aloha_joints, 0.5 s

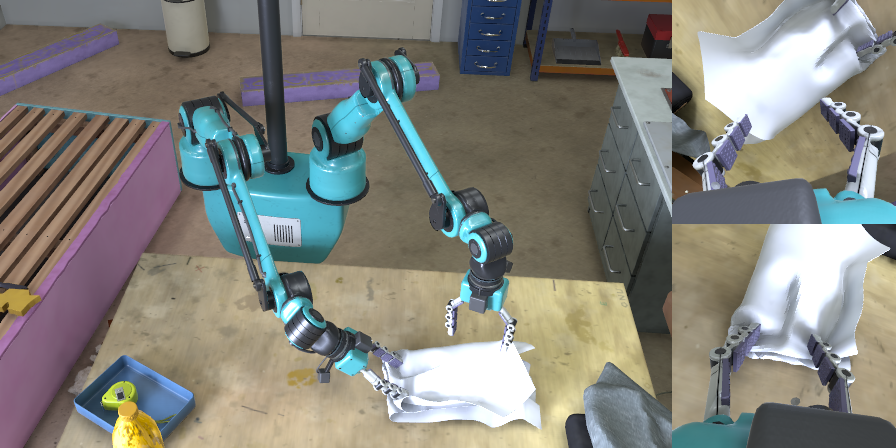R joints -34 74 119 47 75 -77, 589 412 21, -18 73 -66, 97 25 1, 75. L joints 37 42 115 -1 88 -53, 541 570 124, 3 3 -100, -27 -96 -4, 100. Torso joints 69. Camera 1603 472 1291, -75 -14 -64, -18 98 0
[0.650, 0.726, 2.010, -0.010, 1.528, -0.926, 0.86, -0.588, 1.297, 2.081, 0.822, 1.314, -1.351, 0.65, 0.069]

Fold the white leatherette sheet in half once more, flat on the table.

[0.731, 0.586, 2.131, -0.004, 1.567, -0.394, 0.86, -0.589, 1.306, 2.077, 0.810, 1.319, -1.344, 0.64, 0.069]
